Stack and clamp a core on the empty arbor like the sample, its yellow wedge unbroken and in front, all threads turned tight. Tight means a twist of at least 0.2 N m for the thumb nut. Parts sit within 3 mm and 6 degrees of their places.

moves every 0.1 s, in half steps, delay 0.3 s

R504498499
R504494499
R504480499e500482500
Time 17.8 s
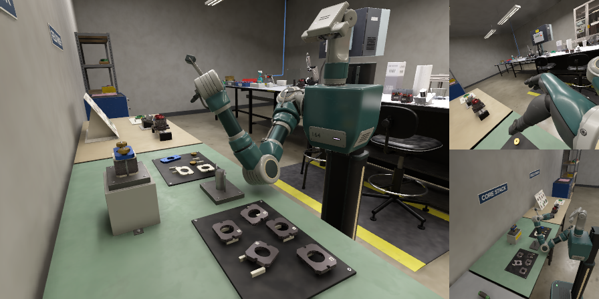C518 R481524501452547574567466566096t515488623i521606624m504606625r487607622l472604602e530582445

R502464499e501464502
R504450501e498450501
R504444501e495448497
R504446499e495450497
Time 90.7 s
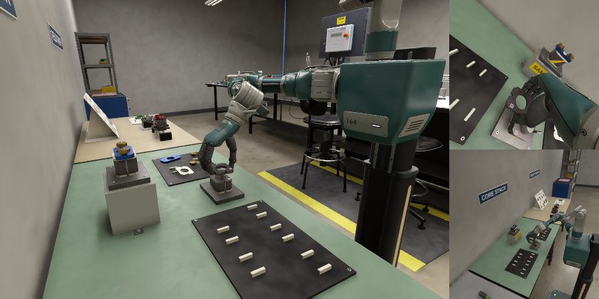C518 R495569430498600499412498453051t515512624i521579625m504578625r488578622l473574610e521518525

R500508523502500499500
R502502506
hold
Rt498515498
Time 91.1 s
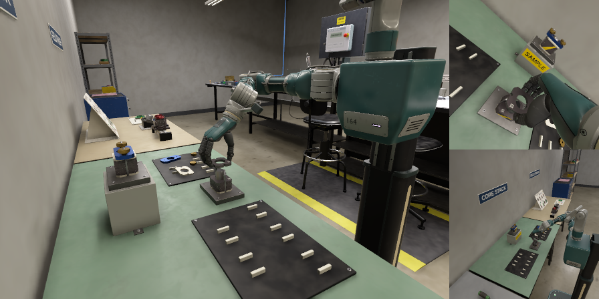C518 R495571442499600499412499452051t515512624i521579625m504578625r488578622l473574610e531518536

R504498499
R504506499500502500500
R504514499498504499500
R504518499
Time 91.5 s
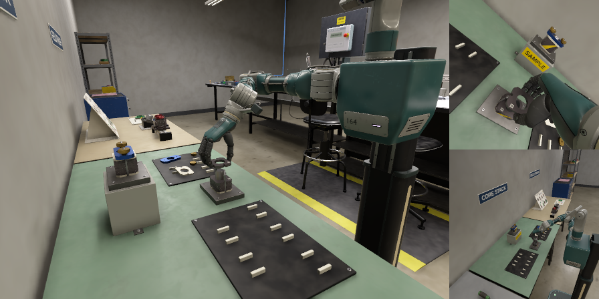C518 R494571442499600500412499452051t514512624i521578625m504578625r488578622l473574610e531518536

R504516499t501515498i499492499r500498499
R504520499
R504526499
R504528499
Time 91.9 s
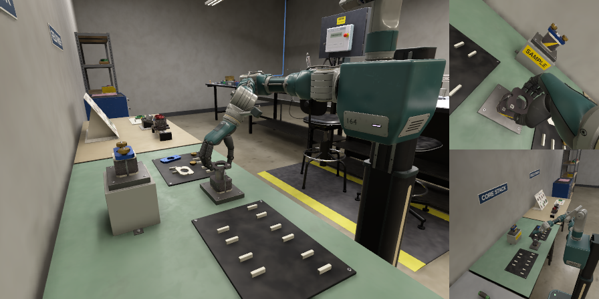C518 R495575442500600498412499453051t514512624i521578625m504578625r488578622l473574610e531519536

R504526499
R504524499
R504522501
hold
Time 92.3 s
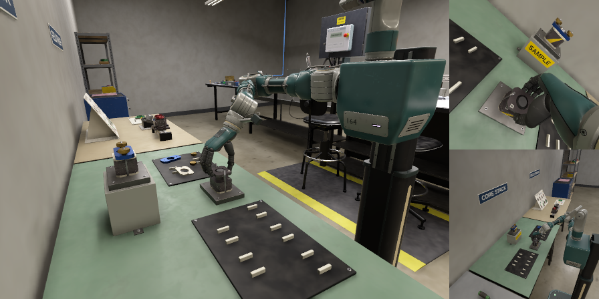C518 R495580442500600499412499453051t514512624i521578625m504578625r488578621l473574610e530521536

hold
R504498499
hold
R504500499t500511499i500494499m501496500r500499500
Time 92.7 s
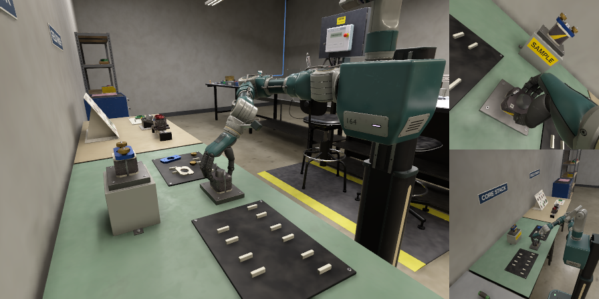C518 R495584442500600498412499453051t514512624i521579625m504578625r488578621l473574610e530521536

Rt500504500i500498500m500499500
Rt500499500i500501500m500501500r500501500l500501500
R502498499i500501500r500501500l500502500
Rt500498500i500502500m500502500r500502500l500503500
Rt500498500i500502500m500502500r500503500l500503500
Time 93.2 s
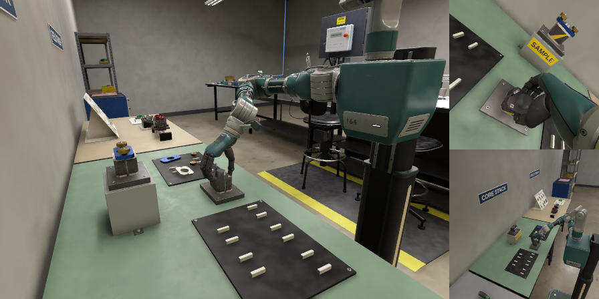C518 R495584442500600498412499453053t514512624i521579625m504579626r487579621l473574610e530521536

R502494499t500494500i500505500m500506500r500507500l500507500
R502474499t500490500i500510500m500511500r500511500l500515499
R502450499t500490500i500512500m500512500r500512500l500516497
R497420505501500502500l500511497
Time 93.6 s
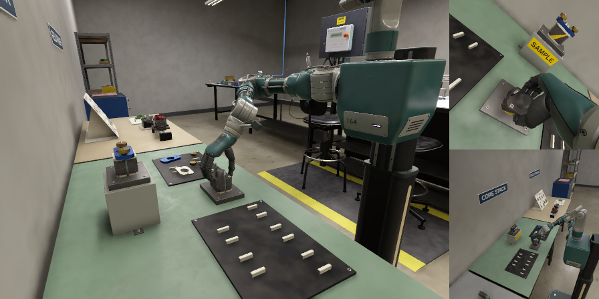C518 R495583442500600498412499453059t514509624i521583625m504582625r487583621l472578610e530521536

R490404515502498506500l500505498
R467422545503496512500
R446458573502494516500t501500500
R431492594503492520500
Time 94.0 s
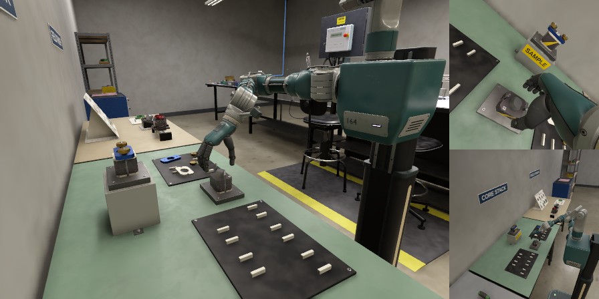C518 R493569444498600499412498453080t514499624i521594625m504594625r487594621l473592608e532518538

R430514599503492520500
R431528594504492522500
R432538590504494522500
R436544584503494520500
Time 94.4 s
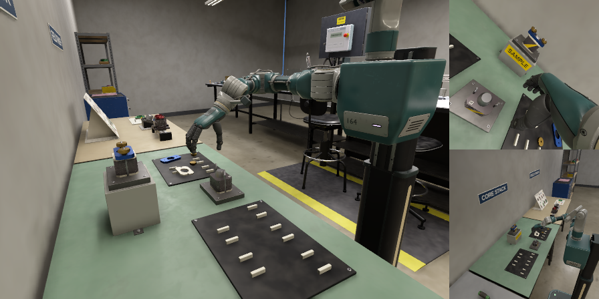C518 R480565461486599501415488448081t515499624i521594625m504594625r487594621l472594607e545517547

R445544578503494518500
R459536561502496514500
R473526539501498510500
R488514518502498506500
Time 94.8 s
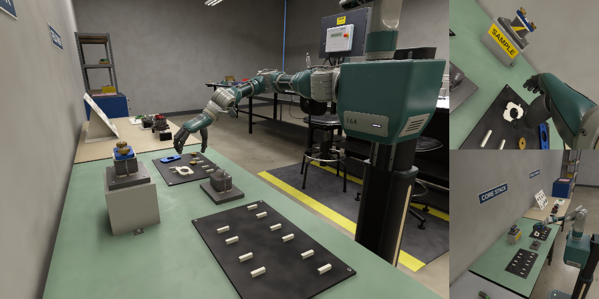C518 R465574479473596502420478444081t515499624i521594625m504594625r487594621l472594607e553517551

hold
hold
R504498499
R501502498499502498500t500504500i500497500m500497500r500497500l500497501
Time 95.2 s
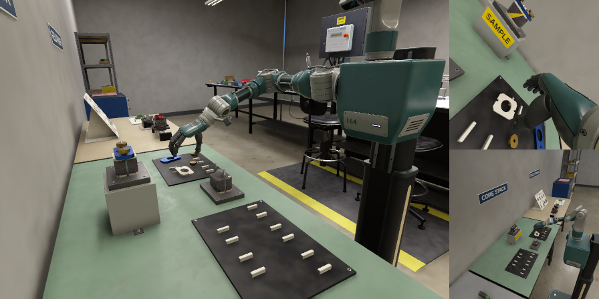C518 R461577484468595502422475443081t515499624i521594625m504594625r487594621l472594607e554517552

R495522495504502491500t500506500i500495500m500495500r500495500l500496501
R489546491508504485500t500506500i500495500r500495500
R487560489510504483500i500498500m500499500
R491560490506504486500t500508500i500496500m500498499
R498548494504502493500t500501500i500499500m500499500
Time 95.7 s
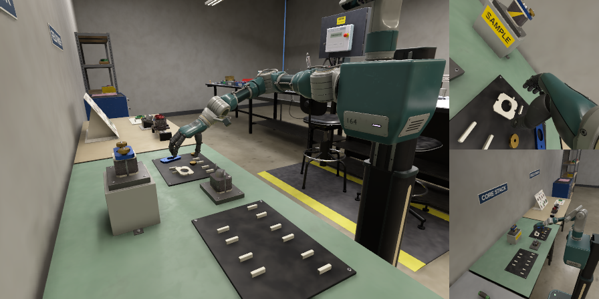C518 R460580484472596504420479443073t515503624i521591625m504591625r487591621l473589609e549518550

R504536499
R504518501
Rt500498500
hold
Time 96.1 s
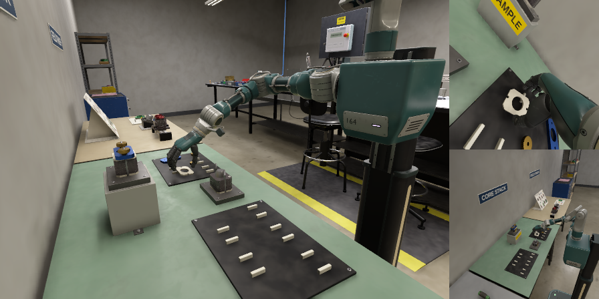C518 R458592482480598509418488444065t515508624i521588625m504589625r487589621l473587610e544520546

R502504499t500498500
Rt500503500i500497500m500497500r500497500l499501499
Rt500509500i500491500m500492500r500491500l499495499
Rt501513500i500488500m500488500r500488500l499492499
Ri500488500m500488500r500488500
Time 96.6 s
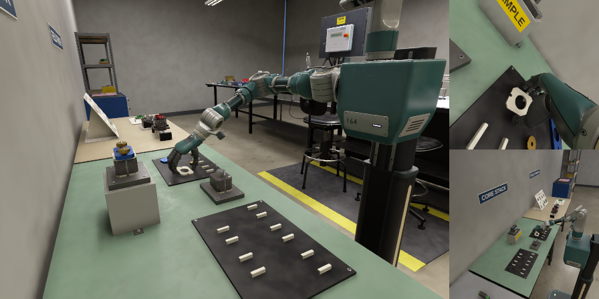C518 R458593482480598509418489444067t515507624i521588625m504589625r487589621l473587610e543520546

Rt501506500i500493500m500488500r500490500l500492499
Rt501504500i500498500m500501500r500498500l500499500
Rt501511499i500497499m500501499r500501500
R504504501t501517498i500495499m501501499r500503500
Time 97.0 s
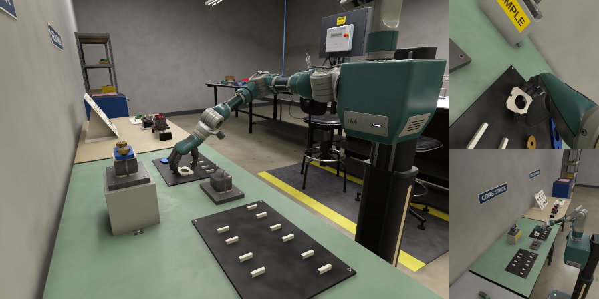C518 R458593482480598509418488444052t514513624i521579626m504580626r487576622l472579609e543520546

Rt501515498m501498499
Rt501515498i500490499m500495499r500497500l500498500
Rm500494499
hold
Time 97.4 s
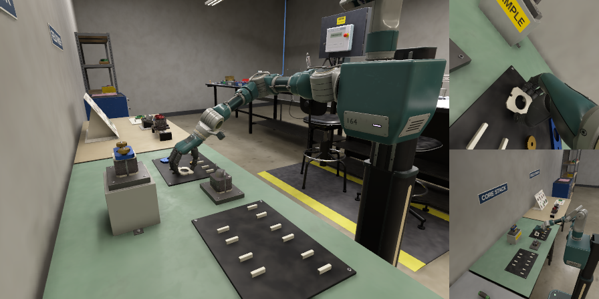C518 R459593482480598509418488444051t514514624i521580625m504581625r487576621l472578609e543520546

Rm500495500r500497500l500497500
Rt502512499
R504498499
R504494499
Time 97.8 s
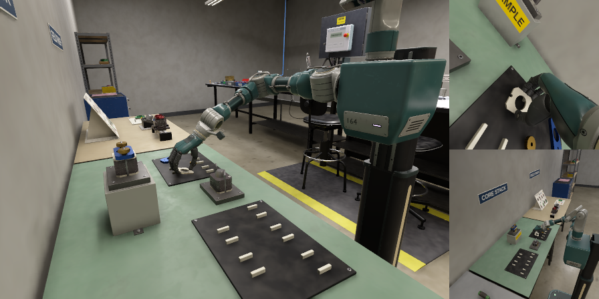C518 R458593482480598509418488444044t514519624i521577625m504578625r487573621l472575609e543520546

R504492499
R504490499t501515497i500490499m500494499l500498500
hold
hold
R502496499
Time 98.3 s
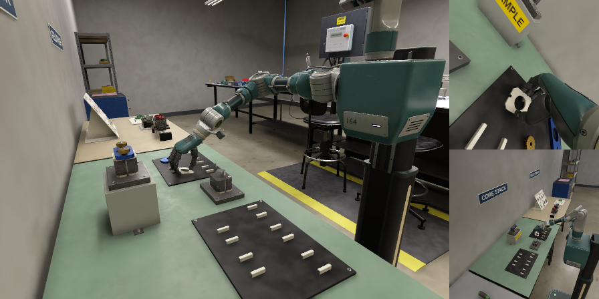C518 R458592482480598509418488444044t515518625i521577625m504577625r487572622l472574609e544520546

hold
R502494499
R504494499
R503490497
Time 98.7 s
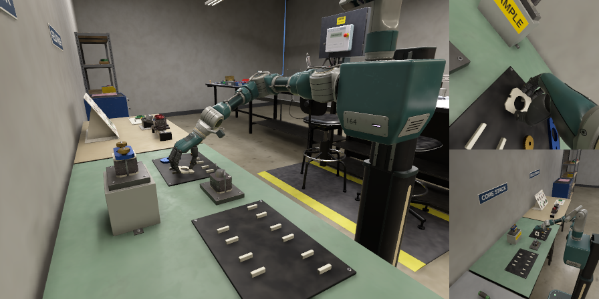C518 R458591482480598509418488444043t514518624i521576625m504577625r487572622l472572609e544520546

R503484497
R502474499
R502462499
R503442497501502498500
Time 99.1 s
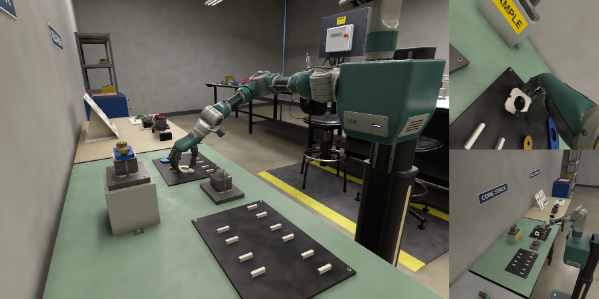C518 R458590482480598509418488444043t514518624i521576625m504577625r487572622l472572609e544519547

R507426490503504495500
R526414466504506491500
R546416441507508488500
R567442415508510485500
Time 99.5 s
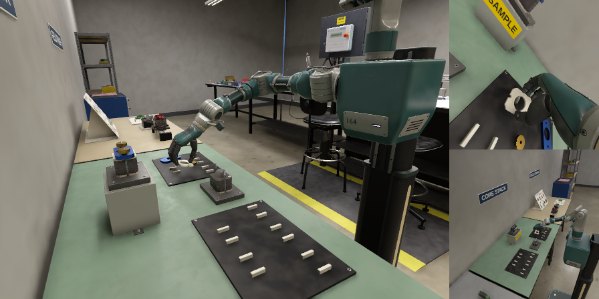C518 R459581482481598509417489445043t514518624i521576625m504577625r487572622l472572609e546518548

R580474401508510485500
R587496395509510487500
R587500395509508487500e432504449
R586500399507508488500e428500435
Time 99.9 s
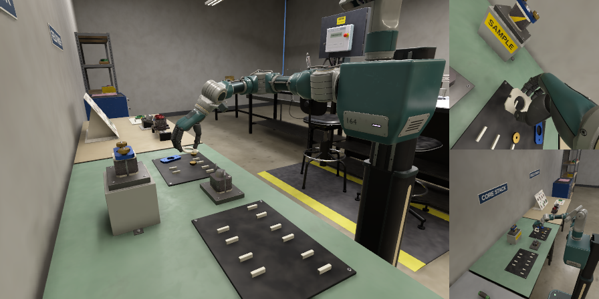C518 R469567470490598515414499450043t514518624i521576625m504577625r487572622l472572609e539518543

R578500407507508490500
R561508429506506492500
R540512451505504495500
R521510478
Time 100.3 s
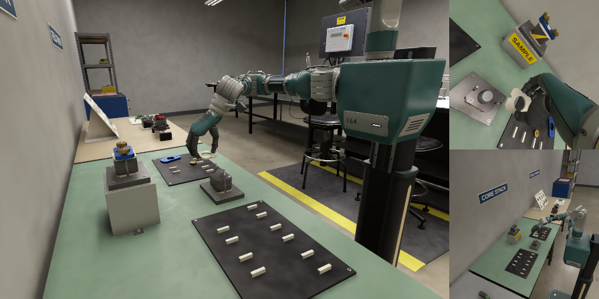C518 R487567450499598520411509455043t514518624i521576625m504577625r487572622l472572609e525519530

R510504493
hold
R504498499
hold
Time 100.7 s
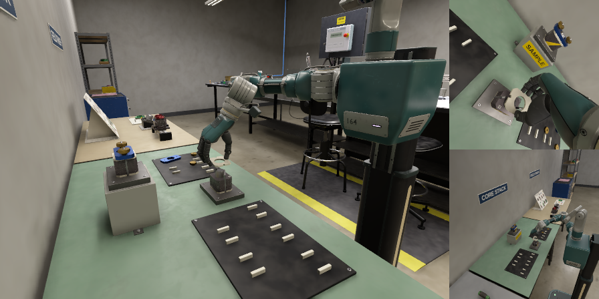C518 R494569441503597523410513458043t514518624i521576625m504577625r487572622l472572609e520520524

hold
R501498498
hold
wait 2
R502510499493500496500
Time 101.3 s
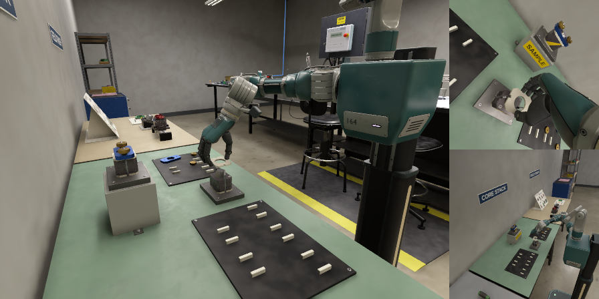C518 R494569441503597523410513458043t514518624i521576625m504577625r487572622l472572609e520520524

R501518502488502493500
R501520504490502494500
R502516501
R504520499
R504522499
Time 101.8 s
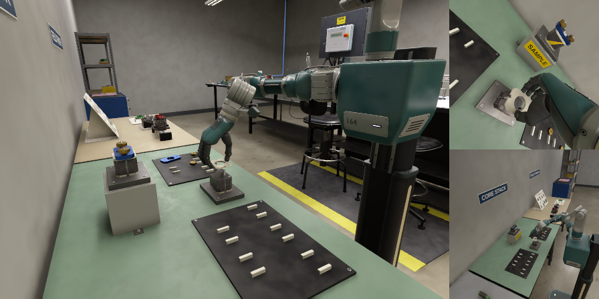C518 R494571441507598518410514458043t514518624i521576625m504577625r487572622l472572609e522521526

R504522499
R502520499
R504524501t501510498i500490499m500494499r501498500l500498500
R507524502t501506499i500490499m500495499l500497500
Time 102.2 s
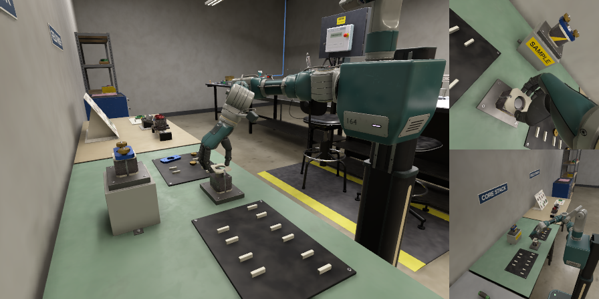C518 R494576442507598517410514458043t514518624i521576625m504576625r487572622l472572609e522523527

R507526502
R500500500500500500500r500498500
R500500500
Rt501508499i499491498m501495499l500499500
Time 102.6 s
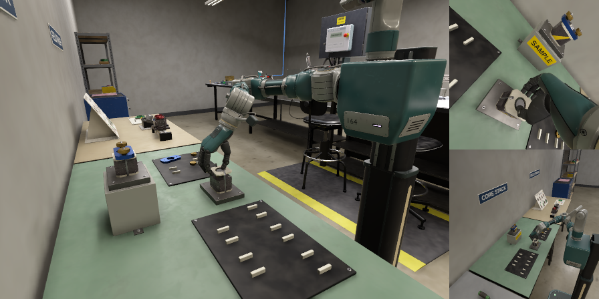C518 R493577441506598516410513458029t514529622i521572625m504573625r488571622l472570609e522523526

Ri499492498r500498500l500498500
Rt501510498m500496499
Rt500495501i500501500m500500501r500502500l500501500
Rt500488501i500507500m500506501r500507500l500512500
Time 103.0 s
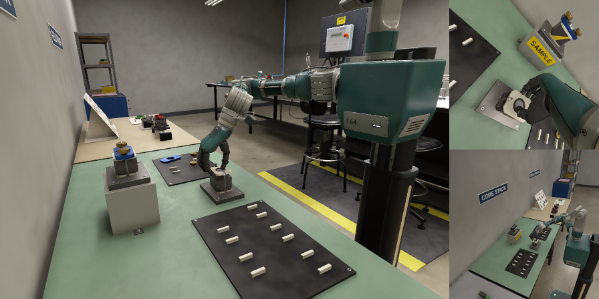C518 R493577441506598516410513458028t515528623i521570625m504571625r488569622l472568609e522523526

Rt501480501i500514500m500514501r500514500l500514500
Rt501472500i500519500m500519500r500517500l500520500
Rt501476499i500518500m500518500r500518500l501515499
Rt500488500r500514500l501510498
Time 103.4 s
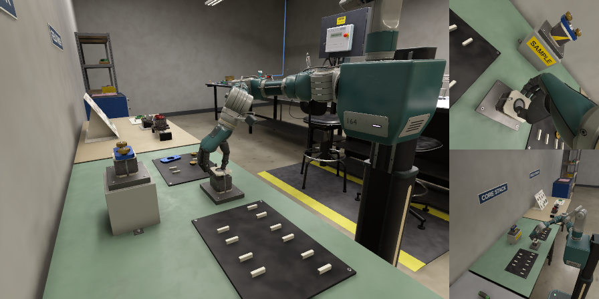C518 R493577441506598516410513458036t514523624i521574625m504574626r488573622l472574609e522523526

Rt499497500r500508500l501506498
hold
Rt500502500
Rl499503499
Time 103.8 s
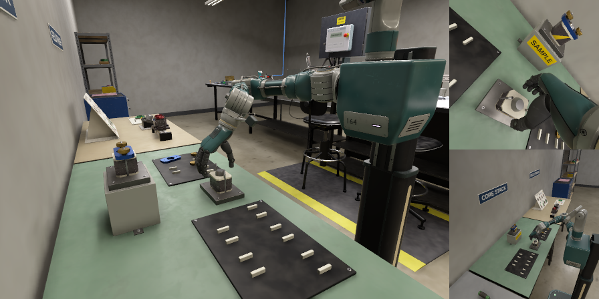C518 R493577441506598516410513458082t515497624i521594625m504594626r488593622l473591609e522523527

hold
hold
hold
hold
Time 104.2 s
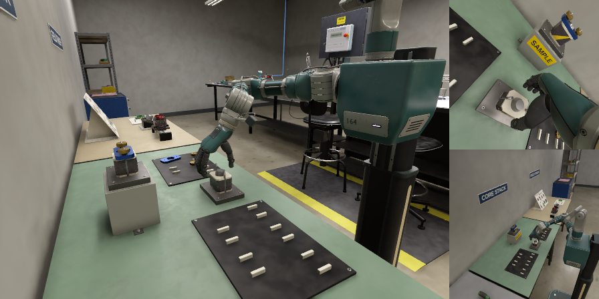C518 R493577441506598516410513458080t515499624i521594625m504594626r488595622l472595607e522523526

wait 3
R504484499
R504458499
R502440499
R501438498
R501456498
hold
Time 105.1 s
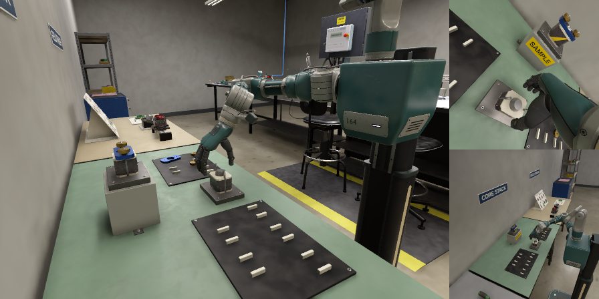C518 R493572441506598516410512458080t515499624i521594625m504594626r488595622l472596607e522521527

hold
hold
hold
R501498504501502502500t500501500i500499500
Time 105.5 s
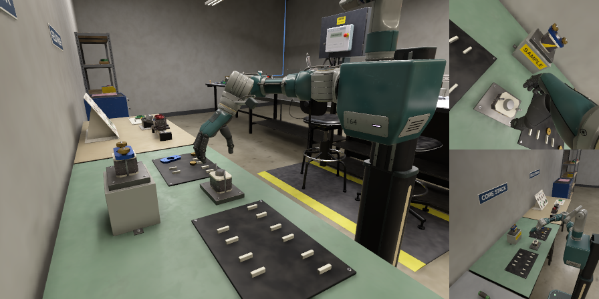C518 R493565441506598516410513458080t515499624i521594625m504594626r488595622l472596607e522520526

R491494521500510506500t500505500i500495500m500496499r500496500l500496502
R478490546498518515500
R464492579496530524500t500501500i500499500m500500499r500496500
R452496601497540532500t500506500i500497500m500499500
R445500613495546535500t500501500i500499500m500498500
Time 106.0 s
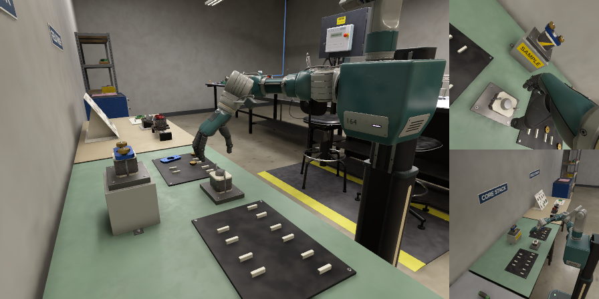C518 R490564445503599515407508464073t515503624i521590625m504591625r488592622l472593608e524520529

R443506614493548535500
R441512614491548536500
R443518614489546536500
R443522616489546536500
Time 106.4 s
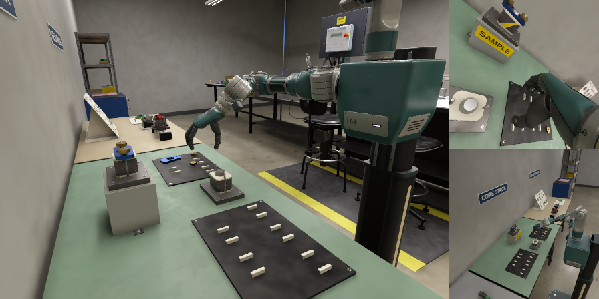C518 R478564468484598513401485494069t515505624i521589625m504590625r488590622l472592608e537519542

R443526616488546537500
R443530614488544537500
R444534611485542535500
R447536606484540533500
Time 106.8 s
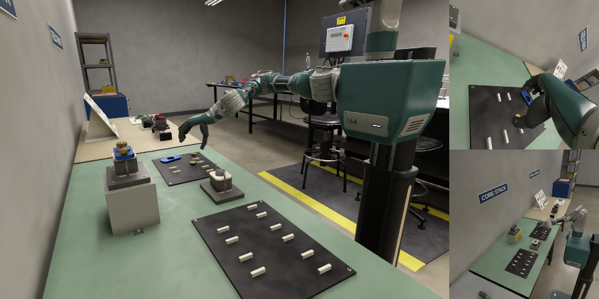C518 R464568491464593513412462528069t515505624i521589625m504589625r488590622l472592608e546518548

R450536597484538532500
R463530575489530526500
R475520551491520519500
R489510526496512509500
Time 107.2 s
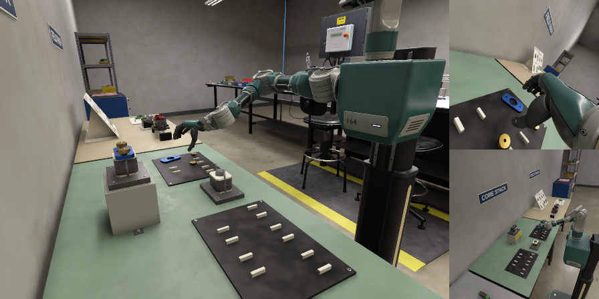C518 R452575513448584515434449555069t515505624i521589625m504589625r488590622l472592608e547518548

hold
hold
hold
R493504498495500489500t500503500i500497500m500497500r500498500l501495501
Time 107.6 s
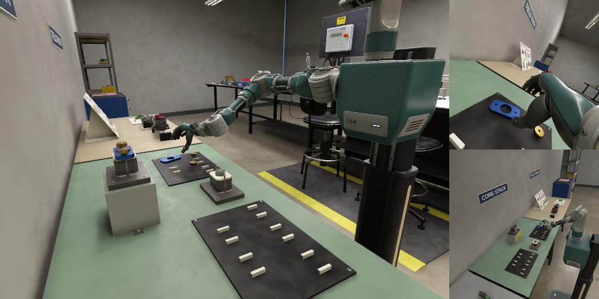C518 R448578520443580518445446564069t515505624i521589625m504589625r488590622l472592608e545520547

R484510500491502476500t500506500i500495500m500495500r500496500l501494501
R471518502487504460500r500496500
R464524504483504449500i500498500m500499500r500495500
R459526503482504443500t500508500i500496500m500498500
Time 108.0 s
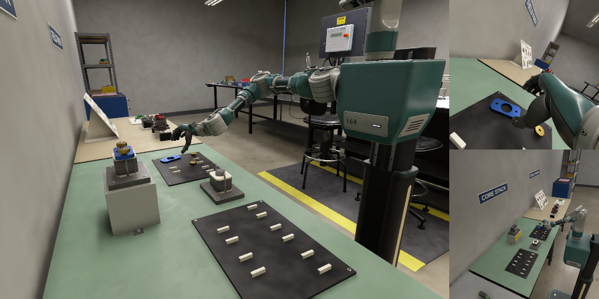C518 R446580520449585516441453565065t515507624i521586625m504587625r488589622l473587609e544520547

R461528503482504445500t500501500i500499500m500500501
R471530500486502456500t500499500m500498500
R481532499489500470500m500499500
R494532500
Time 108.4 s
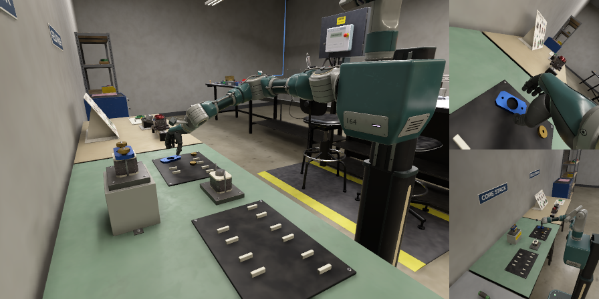C518 R439586521486599506431486571054t515514624i521582625m504584625r488584622l473586609e535523540

R500528500499500496500
R504518501
hold
hold
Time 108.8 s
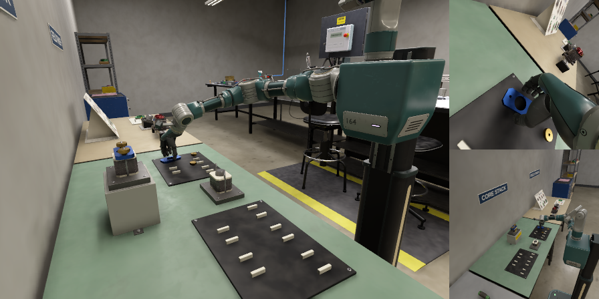C518 R437593521500600501430499571058t515511624i521583625m504583625r488584622l473586609e530526535

R504502499502502499500t500503500i500497500m500497500r500497500l500498500
Rt500509500i500492500m500492500r500492500l500492500
Rt500512500i500488500m500488500r500488500l499489500
Rt500512500i500488500m500488500r500488500l499489500
Rt500511500i500489500m500489500l500490500
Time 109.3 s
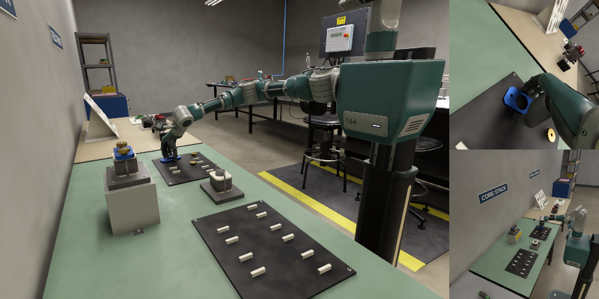C518 R437594521500600501430499572056t515511624i521582625m504582625r488582622l473584609e530526535

R504504499t500503500i500499500m500501500r500499500l500497500
Rt500510498i500498499m500502499r500498499
Rt501516497i500496498m500501498
Rm500498498r500498499
